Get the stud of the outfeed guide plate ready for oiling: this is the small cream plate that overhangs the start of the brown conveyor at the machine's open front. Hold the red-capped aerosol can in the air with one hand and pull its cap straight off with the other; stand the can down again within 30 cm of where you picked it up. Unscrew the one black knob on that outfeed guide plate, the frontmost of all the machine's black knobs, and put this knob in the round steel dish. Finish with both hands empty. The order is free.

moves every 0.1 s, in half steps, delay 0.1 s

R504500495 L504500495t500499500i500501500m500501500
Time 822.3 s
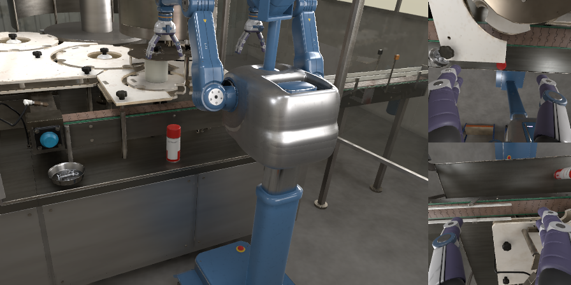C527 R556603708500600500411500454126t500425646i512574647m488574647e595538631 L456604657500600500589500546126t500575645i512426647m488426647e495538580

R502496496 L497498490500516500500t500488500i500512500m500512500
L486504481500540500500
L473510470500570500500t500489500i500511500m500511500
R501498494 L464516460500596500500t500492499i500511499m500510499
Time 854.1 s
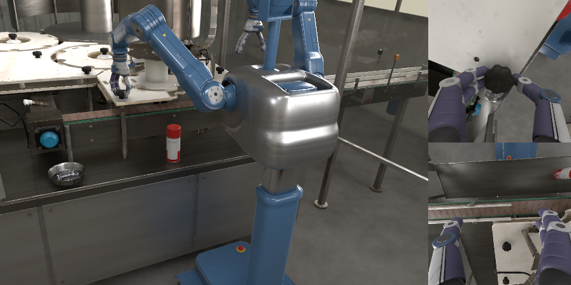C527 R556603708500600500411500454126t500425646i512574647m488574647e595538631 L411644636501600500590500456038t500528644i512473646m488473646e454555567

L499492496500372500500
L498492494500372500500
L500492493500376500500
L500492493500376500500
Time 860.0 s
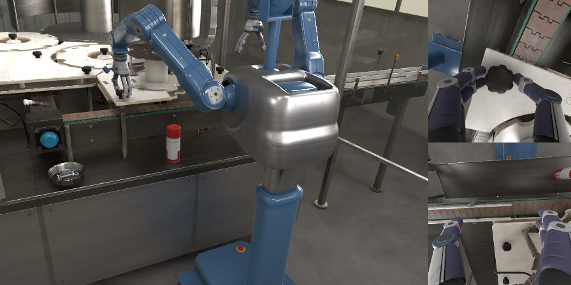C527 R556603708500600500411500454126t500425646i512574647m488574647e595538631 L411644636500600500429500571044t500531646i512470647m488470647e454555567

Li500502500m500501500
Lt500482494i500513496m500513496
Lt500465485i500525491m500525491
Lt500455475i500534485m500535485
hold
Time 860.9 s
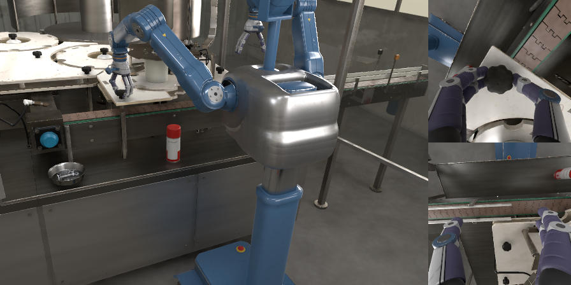C527 R556603708500600500411500454126t500425646i512574647m488574647e595538631 L411644636500600500405500533037t500527644i512473646m488473646e454556568

L503494493500374500500
L503494493500372500500
L503494493500374500500
L504494495500372500500
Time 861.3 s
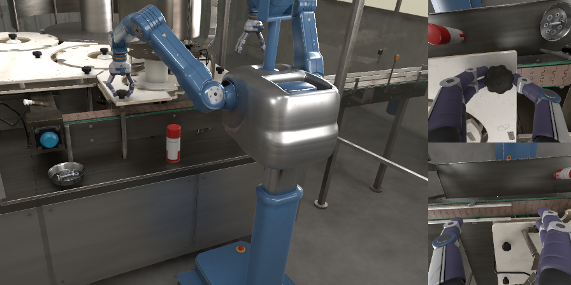C527 R556603708500600500411500454126t500425646i512574647m488574647e595538631 L411644636501600500410501457037t500527644i512473646m488473646e454556567

L504494495500372500500
L504494495500374500500
L502494496500372500500
L502494496500374500500
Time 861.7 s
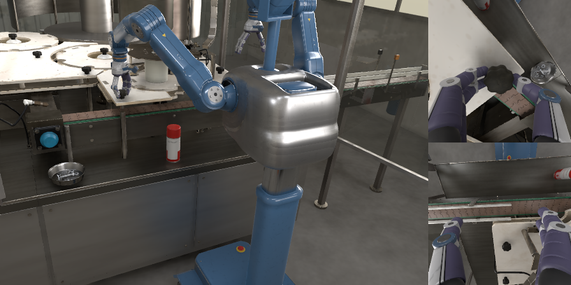C527 R555603708500600500411500454126t500425646i512574647m488574647e595538631 L411644636501600501478501403037t500528645i512474646m488474646e454555567

L502494496500374500500
L501494494500370500500
L501492494500374500500
L499492496500374500500
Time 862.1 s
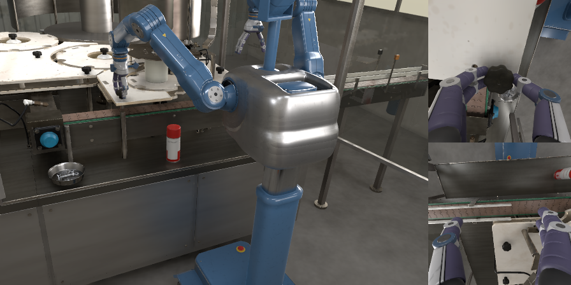C527 R556603708500600500411500454126t500425646i512574647m488574647e595538631 L411644636500600501562500422037t500527645i512474646m488474646e454555567

L499492496500374500500
L499492496500374500500
L498492494500370500500
L500492493500372500500
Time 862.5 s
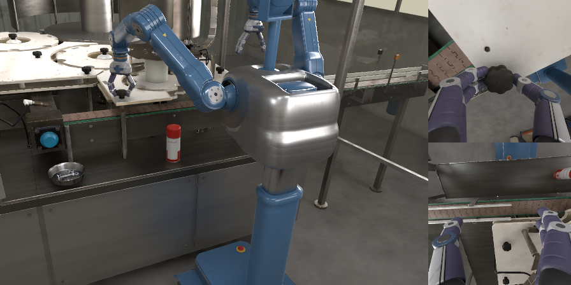C527 R556603708500600500411500454126t500425646i512574647m488574647e595538631 L411644636500600500599500511037t500528645i512474646m488474646e454555567

L500492493500374500500
L500492493500376500500
L500492493500372500500
L500492493500370500500
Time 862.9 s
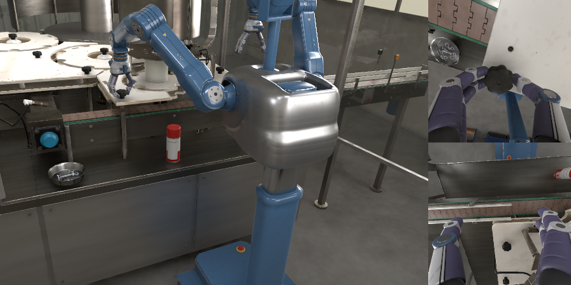C527 R556603708500600500411500454126t500425646i512574647m488574647e595538631 L411644636500600500563500578037t500527645i512474646m488474646e455555567

L500492493500372500500
L501490492500372500500
L501490492501402502500
L501492492501446502500
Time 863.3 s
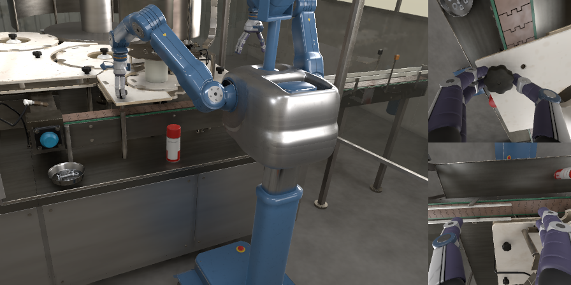C527 R555603709500600500411500454126t500425646i512574647m488574647e595538631 L411644636500600500480500598037t500527645i512473646m488473646e455555568

hold
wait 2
Lt500476491i500519494m500519494
Lt500501500i500501500m500501500
Lt500502500i500498500m500498500
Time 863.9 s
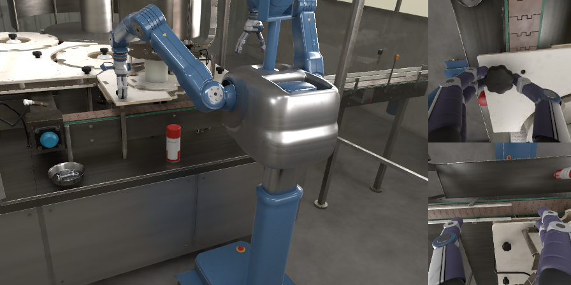C527 R555603708500600500411500454126t500425646i512574647m488574647e595538631 L411644636500600500467500594037t500528645i512473646m488473646e455555568

L501492492t500504500i500496500m500496500
Lt500508500i500492500m500491500
Lt500509501i500491500m500491500
Lt500506501i500494500m500494500
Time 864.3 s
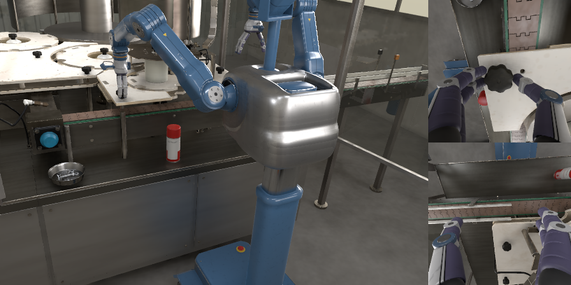C527 R556603708500600500411500454126t500425646i512574647m488574647e595538631 L411643636500600500467500594049t500534645i512467647m488467647e455555567

Lt500502500i500498500m500498500
L501498492500526500500
L503498490500574500500
L503498490500610500500
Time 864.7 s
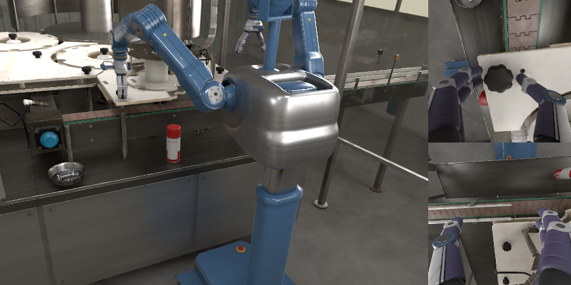C527 R556603708500600500411500454126t500425646i512574647m488574647e595538631 L411643636500600500473500596057t500538645i512463647m488463647e455555567

L501500492500620500500
L501500492500624500500
L501498492500626500500
L501498492498624501500
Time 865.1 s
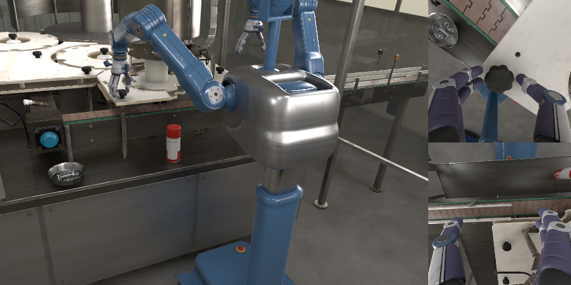C527 R556603708500600500411500454126t500425646i512574647m488574647e595538631 L411643636500600501563499578057t500538645i512464647m488463647e454555567

L503498493498622501500
L503498493500626500500
L500498493500624500500
L500498493500624500500
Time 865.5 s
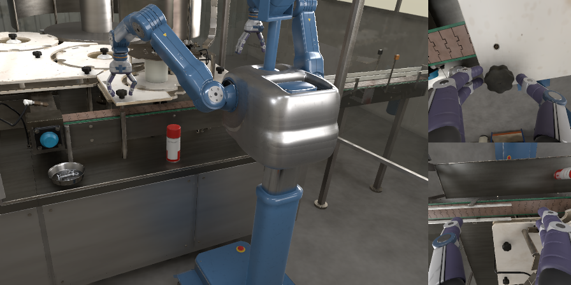C527 R556603708500600500411500454126t500425646i512574647m488574647e595538631 L411643636500600500600500500057t500538645i512464647m488463647e455555567

L501498492500626500500
L501498492500626500500
L501498492501624502500
L501500492500622500500
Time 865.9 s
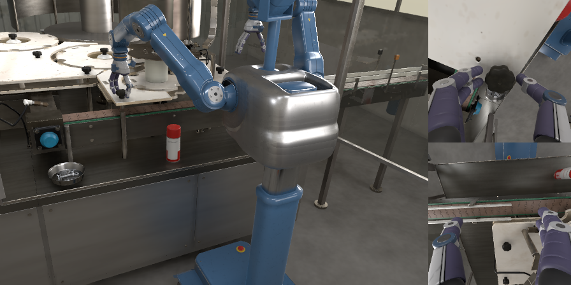C527 R556603708500600500411500454126t500425646i512574647m488574647e595538631 L411643636500600500562500421057t500538645i512464647m488463647e455555567

L501498492500622500500
L501498492500624500500
L501498492498624501500
L501500492498624501500
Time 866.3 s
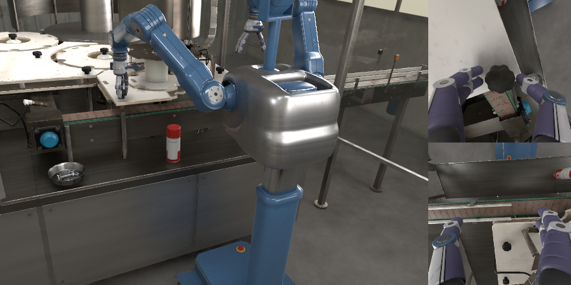C527 R556603708500600500411500454126t500425646i512574647m488574647e595538631 L411644636500600501478501402057t500538645i512464647m488463647e454555567

L503498493500624500500
L503498493500624500500
L501498492501626502500
L501498492501624502500
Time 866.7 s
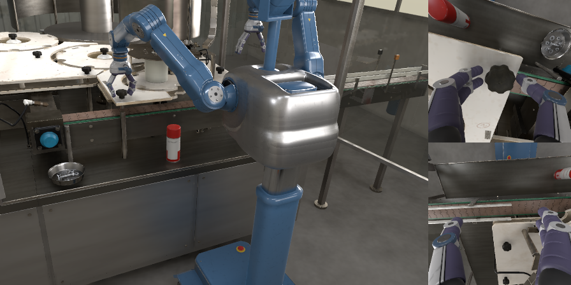C527 R556603708500600500411500454126t500425646i512574647m488574647e595538631 L411644636500600500415500447057t500538645i512464647m488463647e454555567

L501498492500624500500
L501498492498624501500
L501500492498626501500
L501498492500598500500
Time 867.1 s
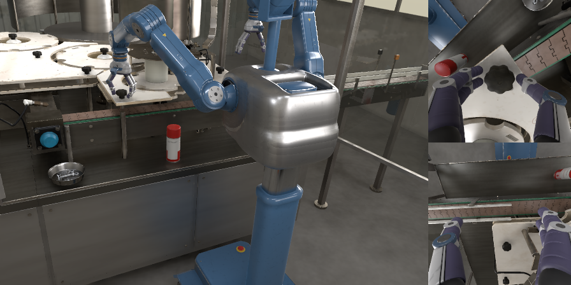C527 R556603708500600500411500454126t500425646i512574647m488574647e595538631 L411644636500600500405500533057t500538645i512464647m488463647e454555567

L501498492500550500500
hold
hold
L503498493500500500500
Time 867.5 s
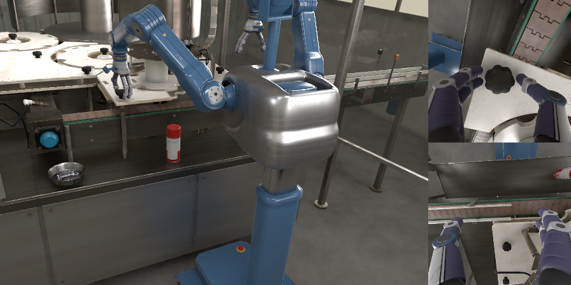C527 R556603708500600500411500454126t500425646i512574647m488574647e595538631 L411644636500600500429500571057t500538645i512464647m488463647e454555567

hold
hold
Lt500495500i500505500m500505500
hold
Li500505500m500505500
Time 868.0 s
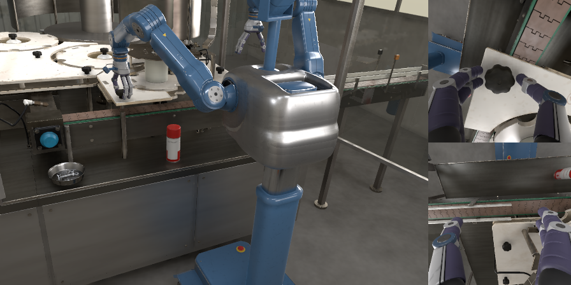C527 R556603708500600500411500454126t500425646i512574647m488574647e595538631 L411644636500600500430500571053t500536645i512465647m488465647e454555567

Lt500496500i500505500m500505500
Lt500496500i500505500m500505500
Lt500496500i500505500m500505500
Lt500501500i500501500m500506500
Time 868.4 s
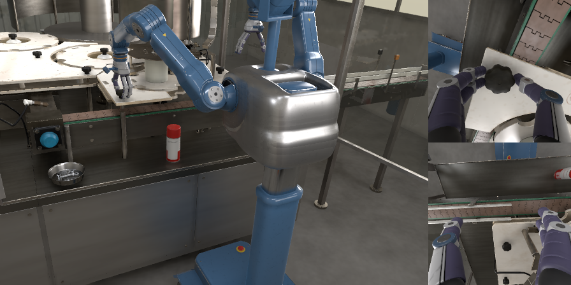C527 R556603708500600500411500454126t500425646i512574647m488574647e595538631 L411644636500600500430500571045t500532645i512470647m488470647e454555567

Lt500499500m500501500
Lt500482495i500514496m500513496
L500498493t500465486i500526491m500525491
Lt500455476i500535485m500535485
Lt500457477
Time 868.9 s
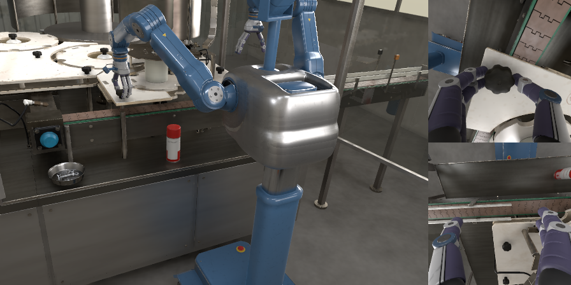C527 R556603708500600500411500454126t500425646i512574647m488574647e595538631 L411644636500600500430500571039t500529645i512472646m488473646e454555567

L501496492500472500500i500536485m500536485
L501496492500424500500
L501496492500388500500
L501496492500374500500
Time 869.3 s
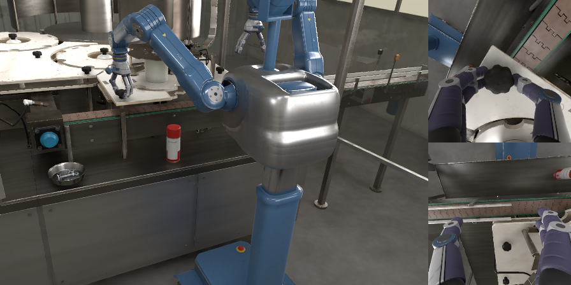C527 R556603708500600500411500454126t500425646i512574647m488574647e595538631 L411644636501600500410500544038t500528644i512472646m488473646e454556568

L503494490500374500500
L504494492500376500500
L503494493500372500500
L503494493500374500500
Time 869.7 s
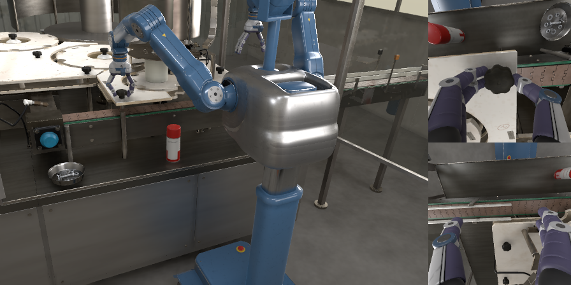C527 R555603708500600500411500454126t500425646i512574647m488574647e595538631 L411644636500600501410501457038t500528644i512473646m488473646e454555567

L503494493500372500500
L503494493500372500500
L504494495500374500500
L504494495500374500500
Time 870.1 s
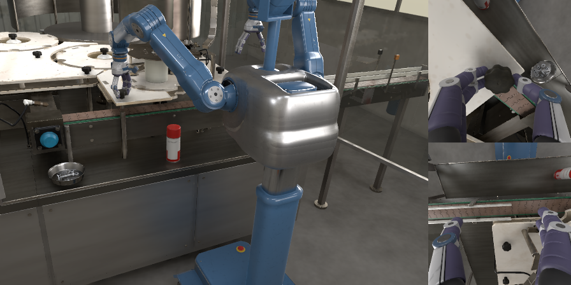C527 R556603708500600500411500454126t500425646i512574647m488574647e595538631 L411644636500600500488500401038t500529644i512473646m488473646e454555567

L501494494500372500500
L502494496500370500500
L502492496500374500500
L501492494502376499500
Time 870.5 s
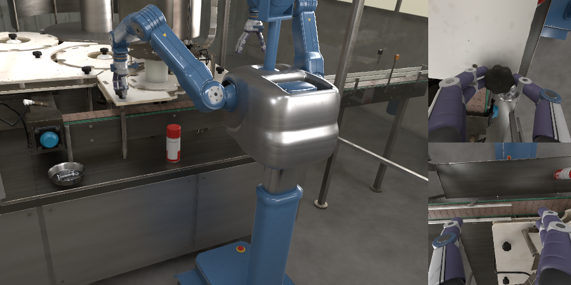C527 R556603708500600500411500454126t500425646i512574647m488574647e595538631 L411644636500600500570500429038t500529644i512473646m488473646e455555567

L501492494502372499500
L501492494500372500500
L501492494500370500500
L499492496500372500500
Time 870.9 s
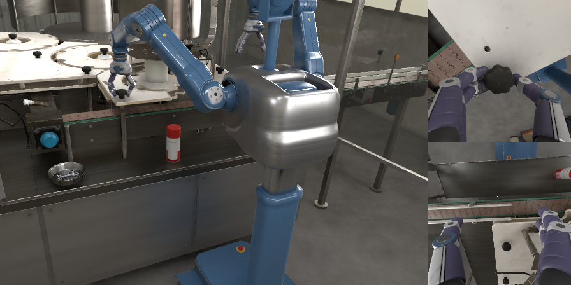C527 R556603708500600500411500454126t500425646i512574647m488574647e595538631 L411644636500600500600500510038t500528644i512473646m488473646e454555567

L499492496500370500500
L500492493500374500500
L500492493500374500500
L500492493500376500500
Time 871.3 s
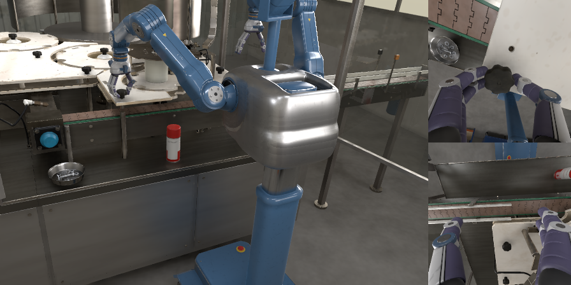C527 R556603709500600500411500454126t500425646i512574647m488574647e595538631 L411644636500600500553500585038t500528644i512473646m488473646e455555567

L500492493500376500500
L500490493501372502500
L500490493501400502500
L500492493500446500500
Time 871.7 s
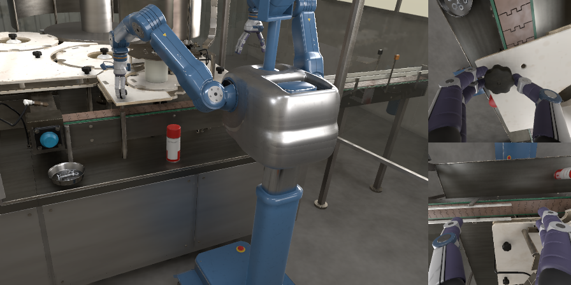C527 R556603708500600500411500454126t500425646i512574647m488574647e595538631 L411644636500600500474500596038t500528644i512473646m488473646e455555568

hold
hold
L501492492501500502500t500466485i500528490m500528490
Lt500488497i500510498m500510498
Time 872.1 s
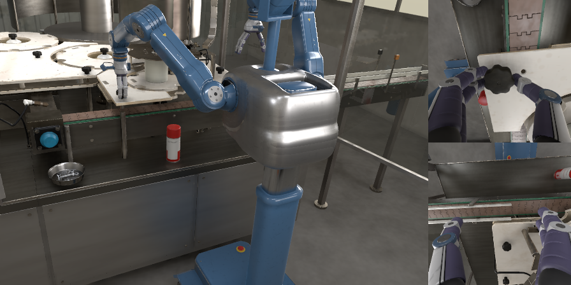C527 R556603708500600500411500454126t500425646i512574647m488574647e595538631 L411644636500600500467500594038t500528644i512472646m488473646e455555568

Lt500501500i500499500m500499500
Lt500503500i500497500m500497500
Lt500505500i500496500m500496500
L501494492t500508500i500493500m500492500
